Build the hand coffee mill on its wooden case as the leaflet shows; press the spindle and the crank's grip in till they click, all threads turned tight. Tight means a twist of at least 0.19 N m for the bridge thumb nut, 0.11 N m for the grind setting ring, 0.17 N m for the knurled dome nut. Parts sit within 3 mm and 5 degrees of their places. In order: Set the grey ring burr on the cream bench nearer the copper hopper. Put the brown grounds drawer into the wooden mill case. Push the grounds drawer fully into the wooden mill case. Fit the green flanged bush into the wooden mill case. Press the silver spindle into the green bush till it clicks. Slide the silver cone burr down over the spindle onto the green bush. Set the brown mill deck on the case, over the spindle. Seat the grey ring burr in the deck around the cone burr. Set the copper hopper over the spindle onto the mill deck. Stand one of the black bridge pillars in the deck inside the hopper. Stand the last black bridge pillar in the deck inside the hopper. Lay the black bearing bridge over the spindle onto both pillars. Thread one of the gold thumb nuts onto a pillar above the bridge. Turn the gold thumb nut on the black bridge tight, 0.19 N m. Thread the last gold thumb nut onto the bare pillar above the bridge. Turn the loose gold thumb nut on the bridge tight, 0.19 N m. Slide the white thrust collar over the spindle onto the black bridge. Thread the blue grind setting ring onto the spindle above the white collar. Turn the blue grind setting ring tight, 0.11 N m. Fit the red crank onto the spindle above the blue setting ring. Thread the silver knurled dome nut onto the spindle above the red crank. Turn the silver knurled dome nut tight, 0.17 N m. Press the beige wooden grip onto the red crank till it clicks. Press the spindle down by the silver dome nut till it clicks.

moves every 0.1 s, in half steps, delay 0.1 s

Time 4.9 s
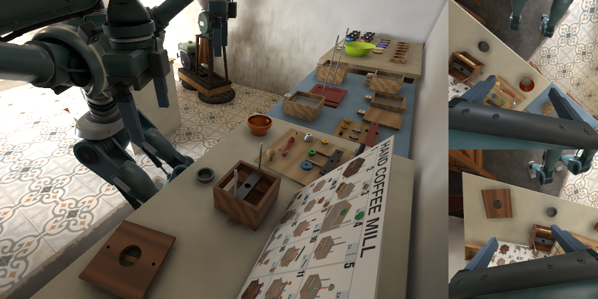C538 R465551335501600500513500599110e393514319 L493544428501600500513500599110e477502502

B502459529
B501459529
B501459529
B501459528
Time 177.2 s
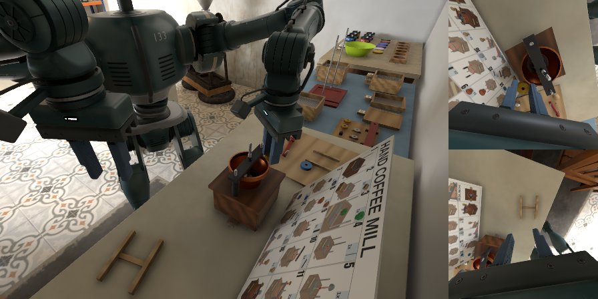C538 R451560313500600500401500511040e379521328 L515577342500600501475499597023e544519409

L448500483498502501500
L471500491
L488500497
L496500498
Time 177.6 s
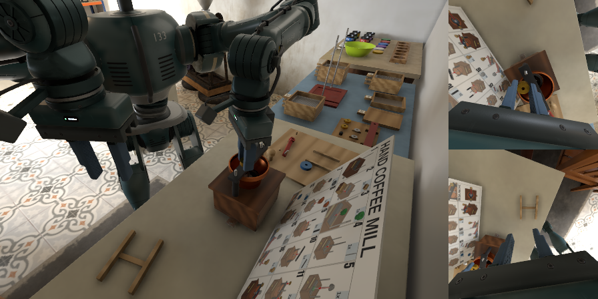C538 R451560313500600500401500510040e379521328 L505577339500600500476500597023e541519405

hold
hold
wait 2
L498500501
L494502499
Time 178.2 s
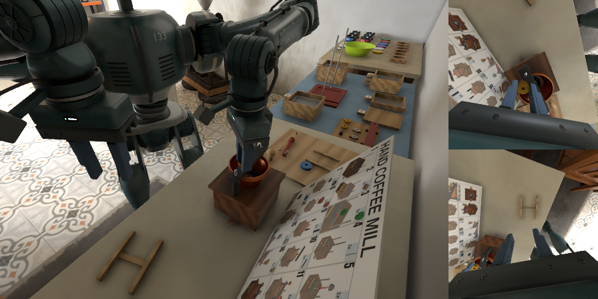C538 R451560313500600500401500511040e379521328 L505577339500600500476500597023e541519405

L492504499
L489504498
L489504498
L489504498
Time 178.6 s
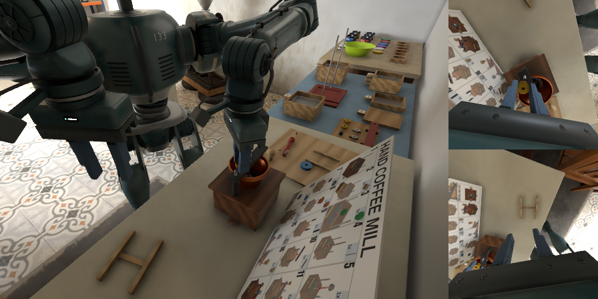C538 R451560313500600500401500511040e379521328 L503578338500600500476500597023e540519403

L490504497
L490502497
L492504499
L494508499
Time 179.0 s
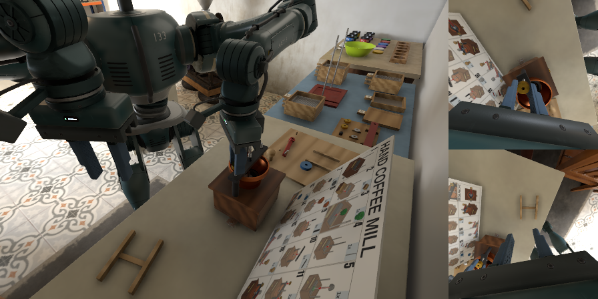C538 R451560313500600500401500511040e379521328 L501579338500600500476500597023e539519402

L498510501
L500510500
L500510500500498500500
L500510500
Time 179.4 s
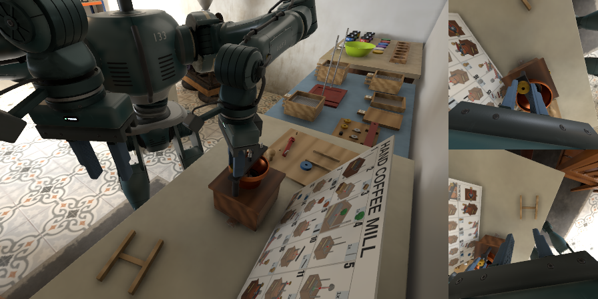C538 R451560313500600500401500511040e379521328 L501581338500600500475500597023e539520402

L500508500
L500508500
L500510500
L500510500
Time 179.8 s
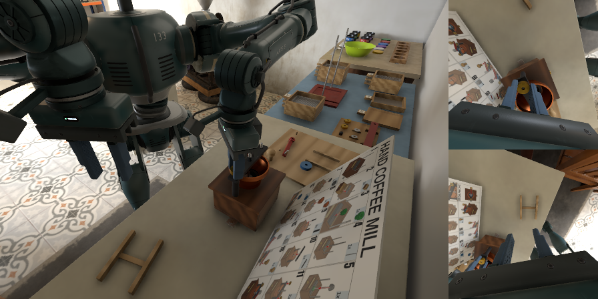C538 R451559313500600500401500510040e379521328 L501583338500600500475500597023e540521402

L500512500
L500500500
hold
hold
hold
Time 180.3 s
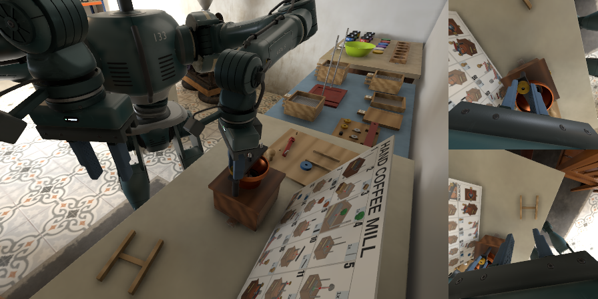C538 R451560313500600500401500511040e379521328 L501583338500600500475500597023e540521402

hold
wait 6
L500502500500548500500
L502504499501598502500
L502504499501622502500e503516498
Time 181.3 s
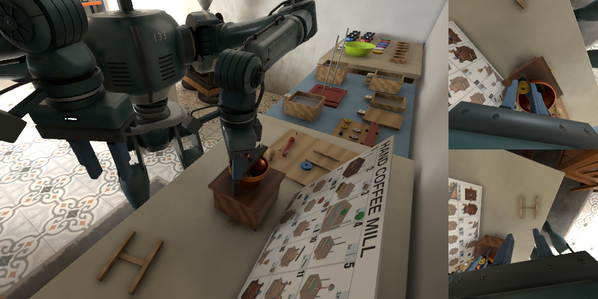C538 R451559313500600500401500511040e379521328 L501583338500600500508500600023e540523402

L502504499500622503500
L500504497498622501500
L500504497498622501500e503514498
L500504497498622501500
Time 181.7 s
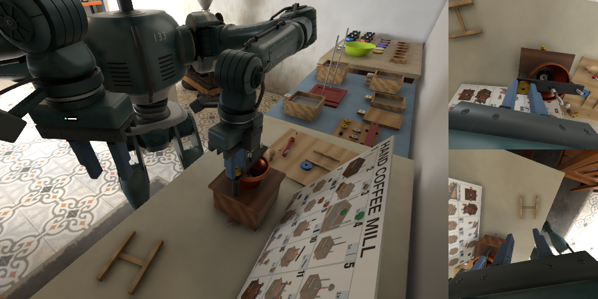C538 R451559313500600500401500510040e379521328 L501583338500600500581500558023e541525401

L500504497500622503500e502510499
L500504497500624503500
L498504497500624503500
L498504497500624503500e502510499
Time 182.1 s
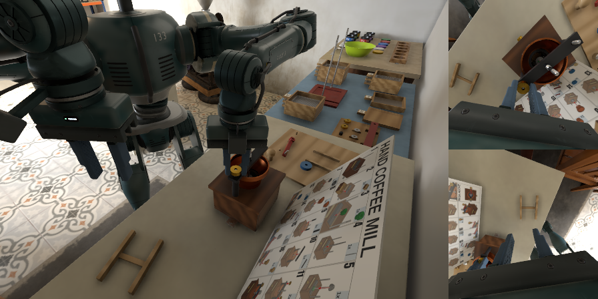C538 R451560313500600500401500511040e379521328 L501583338500600501597500475023e541528401

L498504497500622503500
L498504497500622503500
L496504498498624504500e503510500
L496504498498624504500
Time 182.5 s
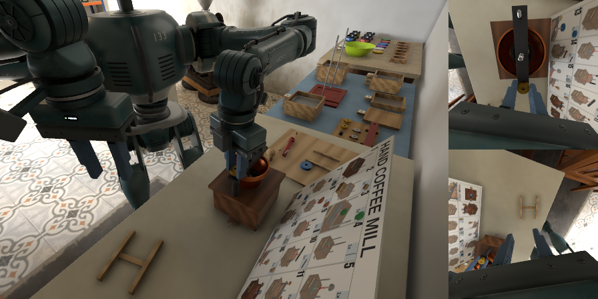C538 R451560313500600500401500510040e379521328 L501583338500600500533500406023e541529401

L497504500500624503500
L497504500500622503500
L497504500500622503500e500510497
L497504500500622503500
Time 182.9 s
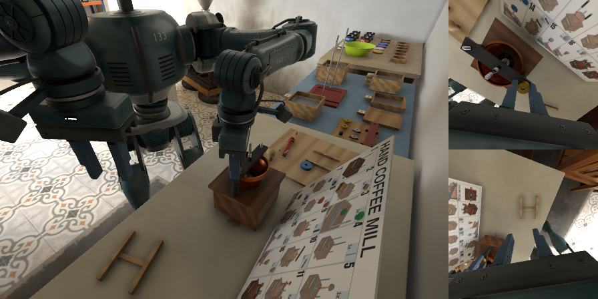C538 R451559313500600500401500510040e379521328 L501583338500600500450500414023e542532401

L497504500501624502500e501504502
L497504500501624502500
L497504500500624503500
L498502501500624503500e500510497
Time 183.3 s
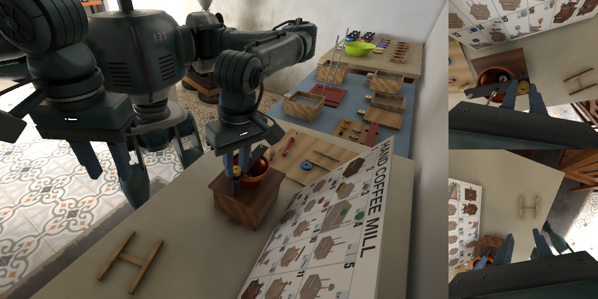C538 R451560313500600500401500511040e379521328 L501583338500600500401500484023e542533401

L498500501500616503500
L498500501501574502500
L498500501501530502500
hold
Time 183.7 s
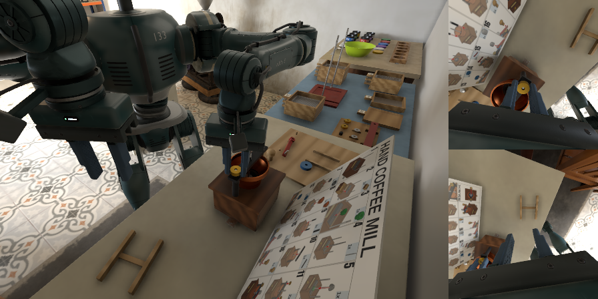C538 R451560313500600500401500511040e379521328 L501583338500600500404500528023e542534400

hold
L498500501501498502510
L498500501501498502508
hold
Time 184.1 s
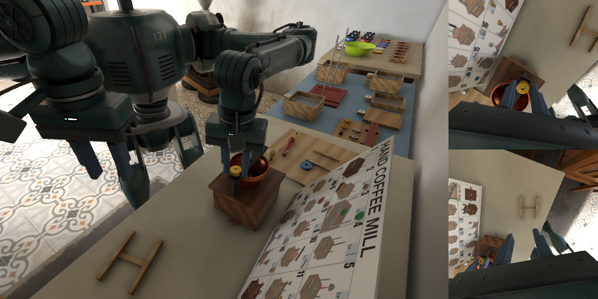C538 R451560313500600500401500511040e379521328 L501583338500600500404500528031e542534400

hold
L502500499500492500500
L502500499500454500500e501490504
L502500499499412498500
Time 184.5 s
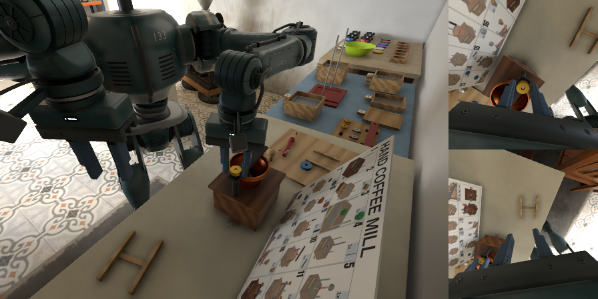C538 R451560313500600500401500511040e379521328 L501583338500600501401499515031e542534401

L500500500499390498500
L499500498502384499500
L500500500502384499500e499494498
L500500500500384497500
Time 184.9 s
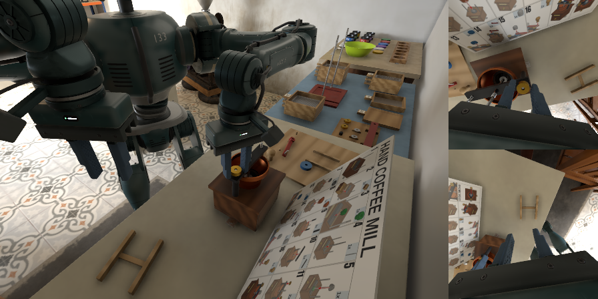C538 R451559313500600500401500510040e379521329 L501583338500600501421500439031e542533401

L500500500499384498500e501486504
L500500500500384500500
L500498500500384500500
L500500500502384499500
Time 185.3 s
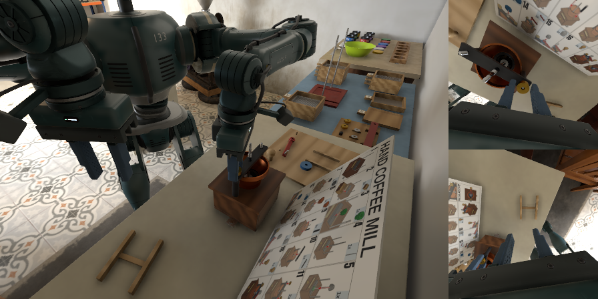C538 R451560313500600500401500511040e379521329 L501583338499600500491500400031e542531401

L500500500502382499500e498486501
L500500500502384499500
L500500500500384497500
L500502500502384499500
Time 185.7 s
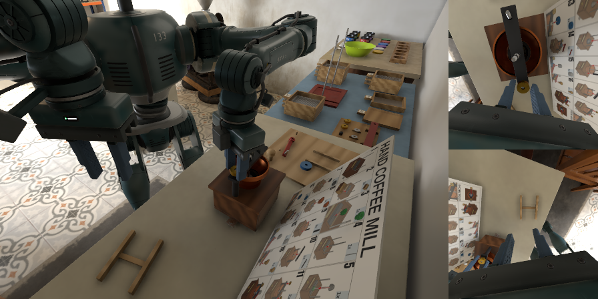C538 R451560313500600500401500510040e379521328 L501583338500600500567500426031e541529401

L500500500500384500500e498488501
L500500500499384498500
L500498500500384497500
L500500500502384499500e497490500
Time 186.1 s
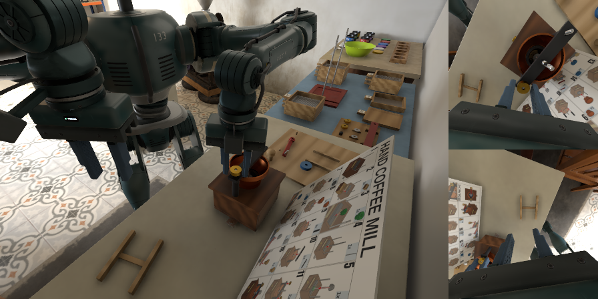C538 R451560313500600500401500511040e379521328 L501583338500600500600500500031e541527401

L500500500500382500500
L500500500500384500500
L500500500500384500500e497484502
L502500499500384497500
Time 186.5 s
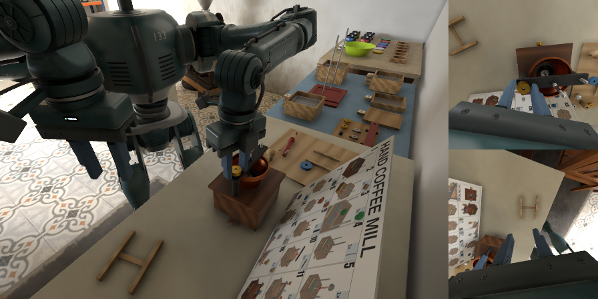C538 R451560313500600500401500511040e379521328 L501583338499600500567500574031e541525402

L500500500500384497500
L500500500502384499500
L500500500500384500500e497484502
L500500500499390498469
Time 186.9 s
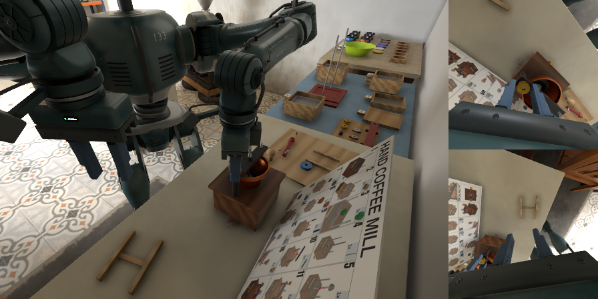C538 R451560313500600500401500511040e379521328 L501583338500600500491500600031e540522402

L498500501499430498500
L500500500500472500500
hold
L500500500500508500500
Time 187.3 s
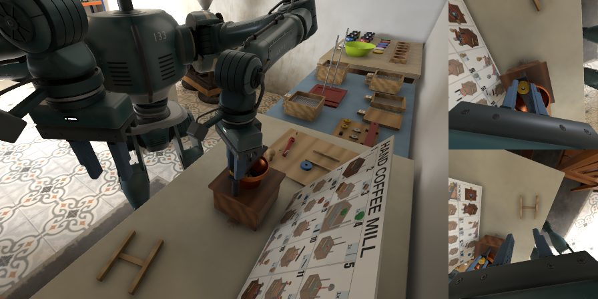C538 R451560313500600500401500510040e379521328 L501583338500600500461500592022e539520402

L500502500500546500500
L500504500501588502500
L500504500500612503500e503514498
L500504500500618503500
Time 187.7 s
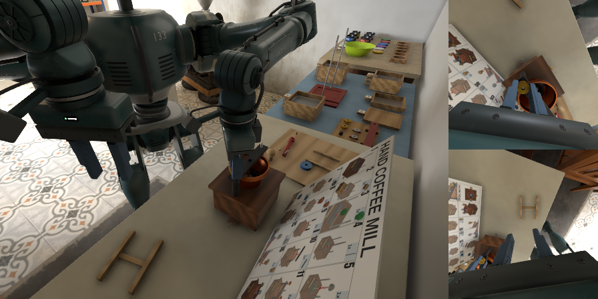C538 R451560313500600500401500511040e379521328 L501583338500600500521500598022e540523402

L500504500501618502500
L500504500501618502500e503516498
L499506498500618503500
L499506498500618503500e502510499
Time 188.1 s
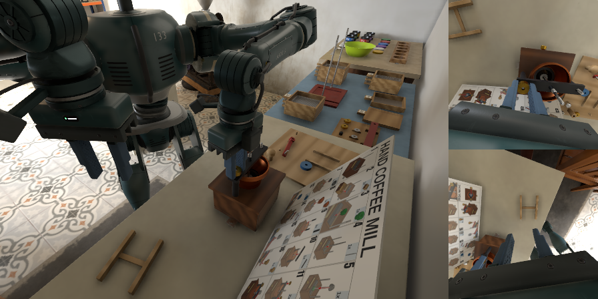C538 R451559313500600500401500511040e379521328 L501583338500600500587500550022e541525401

L499506498500618503500
L499506498501618502500
L499506498500618503500e503516498
L499506498500618503500
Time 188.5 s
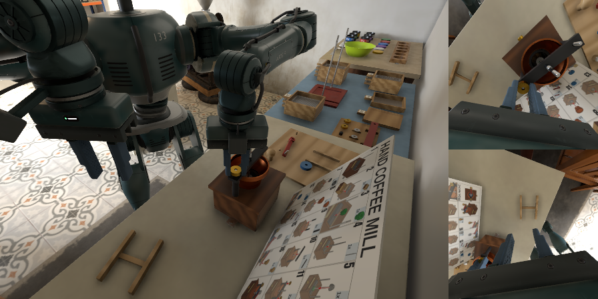C538 R451559313500600500401500510040e379521328 L501583338500600500598500479022e541528401

L499506498500618503500e502510499
L499506498500618503500
L499506498500618503500
L499506498501618502500e502512499
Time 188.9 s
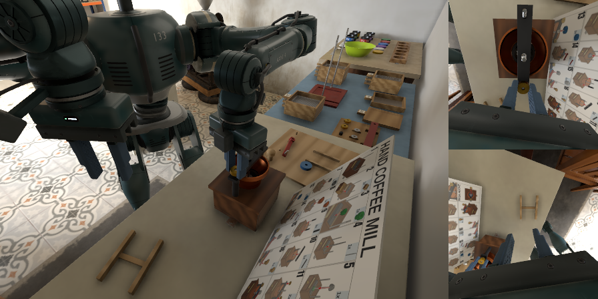C538 R451560313500600500401500511040e379521328 L501583338500600500541500409022e542530401

L499506498501618502500
L499506498501618502500
L499506498502618503500e501506502
L499506498502618503500
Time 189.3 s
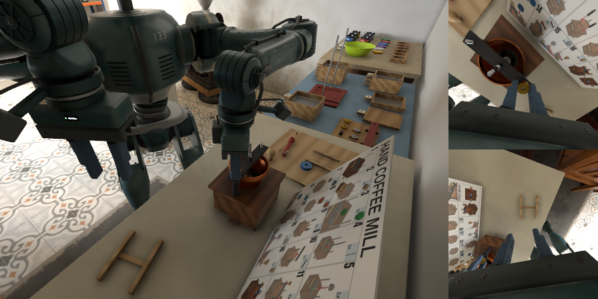C538 R451560313500600500401500511040e379521328 L501583338500600500469500405022e542531401

L499506498501618502500
L499506498500618503500
L499506498500618503500e500510497
L499506498500618503500
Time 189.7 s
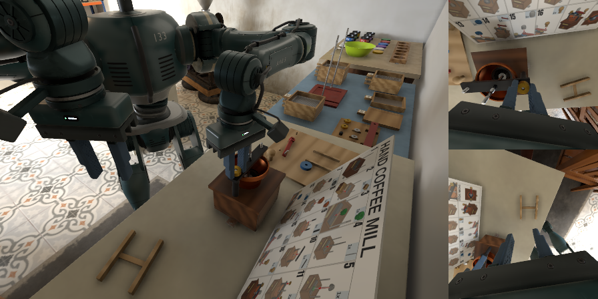C538 R451559313500600500401500510040e379521328 L501583338500600500409500459022e542533401

L499504498500618503500e501502502
L500502500501610502500
L500502500501572502500
L500502500501530502500
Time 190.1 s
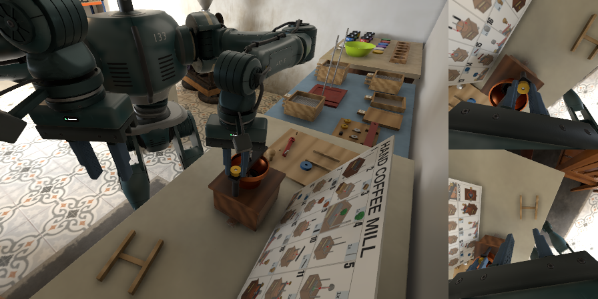C538 R451560313500600500401500511040e379521329 L501583338500600500404500529022e542534401

hold
hold
L500502500501500502510
L500502500501500502509
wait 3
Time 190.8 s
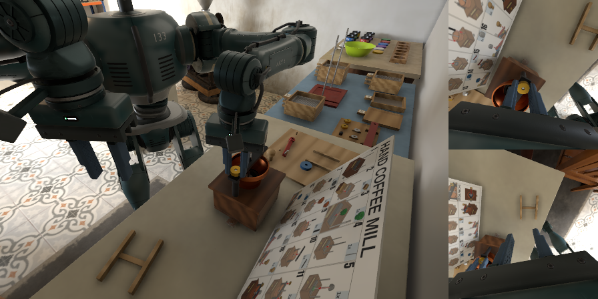C538 R451560313500600500401500510040e379521329 L501583338500600500405500531029e542534400

hold
L500498500500492500500
L500498500500454500500
L500498500500410500500
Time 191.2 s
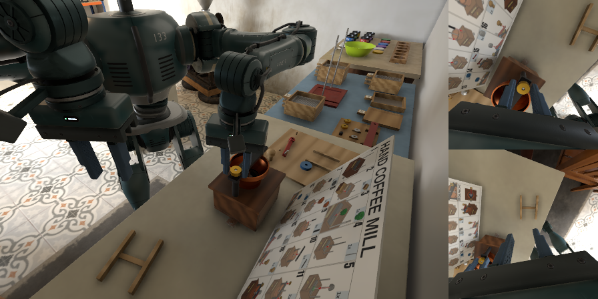C538 R451560313500600500401500511040e379521329 L501583338500600500402500519031e542534400

L500500500500388500500e500494500
L500500500499384498500
L498500501500382497500e500486503
L498502501502382499500
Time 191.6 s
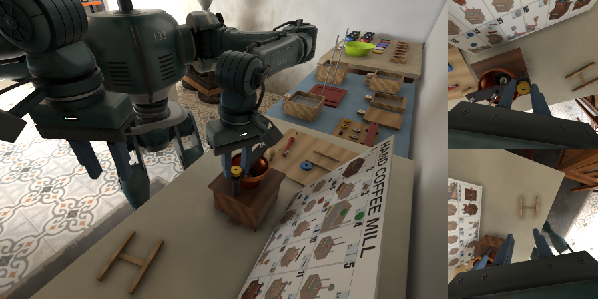C538 R451560313500600500401500511040e379521328 L501583338500600500419500442031e542532401

L499500498502382499500
L500500500499382498500e500494500
L500500500499384498500
L500498500502384499500e498488501
